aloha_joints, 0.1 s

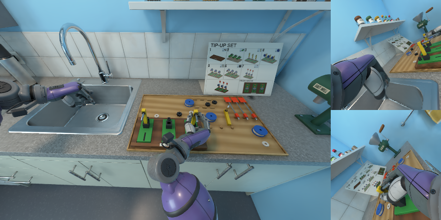R joints 26 0 -46 121 -83 -90 150, 455 -103 111, 100 -6 -5, -6 -99 -9, 15, tips 15 31 125, 25 60 126, 6 62 125, -10 43 56. L joints 47 75 -22 91 132 -49 -60, 520 334 114, 28 -41 -87, -62 61 -49, 0, tips 21 -44 80, 17 -48 125, 6 -43 74, -10 -40 66. Torso joints 445. Base. Head 2 44. Camera 163 3 423, 72 3 -69, 4 -100 0
[0.828, 1.305, -0.376, 1.583, 2.305, -0.859, -1.039, 0.00, 0.021, -0.044, 0.080, 0.017, -0.048, 0.125, 0.006, -0.043, 0.074, -0.010, -0.040, 0.066, 0.445, 0.009, -0.799, 2.118, -1.442, -1.572, 2.624, 0.16, 0.015, 0.031, 0.125, 0.025, 0.060, 0.126, 0.006, 0.062, 0.125, -0.010, 0.043, 0.056, 0.445, 0.000, 0.000, 0.000, 0.036, 0.766]

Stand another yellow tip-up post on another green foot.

[0.827, 1.306, -0.376, 1.584, 2.306, -0.859, -1.040, 0.00, 0.022, -0.044, 0.080, 0.017, -0.048, 0.125, 0.006, -0.043, 0.075, -0.010, -0.040, 0.066, 0.435, 0.011, -0.805, 2.128, -1.450, -1.575, 2.624, 0.21, 0.015, 0.028, 0.125, 0.025, 0.064, 0.126, 0.006, 0.065, 0.125, -0.010, 0.041, 0.060, 0.445, 0.000, 0.000, 0.000, 0.035, 0.766]
